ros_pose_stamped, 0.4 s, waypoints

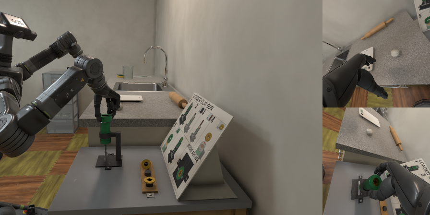R 399 -417 188, -1 0 -100, 79 61 -1, 55, tips 15 12 124, 24 82 125, 7 82 125, -10 40 66, -21 39 59. L 437 -12 283, 0 0 -100, -100 0 0, 96, tips 15 12 123, 21 -106 124, 4 -106 125, -13 -107 122, -28 -104 102. Camera 157 -1300 437, 47 85 -23, 88 -48 3
right_pose: {position: {x: 0.3989, y: -0.4172, z: 0.1880}, orientation: {x: -0.439, y: -0.898, z: 0.003, w: 0.003}}
right_gripper: {position: 0.0550}
right_thumb: {thumb_x: 0.0149, thumb_y: 0.0117, thumb_z: 0.1243}
right_index: {index_x: 0.0238, index_y: 0.0819, index_z: 0.1251}
right_middle: {middle_x: 0.0065, middle_y: 0.0815, middle_z: 0.1253}
right_ring: {ring_x: -0.0101, ring_y: 0.0401, ring_z: 0.0658}
right_little: {little_x: -0.0210, little_y: 0.0394, little_z: 0.0594}
left_pose: {position: {x: 0.4366, y: -0.0117, z: 0.2826}, orientation: {x: 0.707, y: -0.707, z: -0.001, w: 0.000}}
left_gripper: {position: 0.0960}
left_thumb: {thumb_x: 0.0150, thumb_y: 0.0120, thumb_z: 0.1231}
left_index: {index_x: 0.0211, index_y: -0.1057, index_z: 0.1242}
left_middle: {middle_x: 0.0040, middle_y: -0.1062, middle_z: 0.1253}
left_ring: {ring_x: -0.0125, ring_y: -0.1069, ring_z: 0.1216}
left_little: {little_x: -0.0281, little_y: -0.1044, little_z: 0.1022}

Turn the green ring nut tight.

right_pose: {position: {x: 0.3973, y: -0.4183, z: 0.1879}, orientation: {x: -0.142, y: -0.990, z: 0.002, w: -0.001}}
right_gripper: {position: 0.0557}
right_thumb: {thumb_x: 0.0149, thumb_y: 0.0111, thumb_z: 0.1243}
right_index: {index_x: 0.0238, index_y: 0.0821, index_z: 0.1251}
right_middle: {middle_x: 0.0065, middle_y: 0.0816, middle_z: 0.1253}
right_ring: {ring_x: -0.0101, ring_y: 0.0402, ring_z: 0.0651}
right_little: {little_x: -0.0206, little_y: 0.0395, little_z: 0.0595}
left_pose: {position: {x: 0.4365, y: -0.0118, z: 0.2828}, orientation: {x: 0.707, y: -0.707, z: 0.000, w: 0.000}}
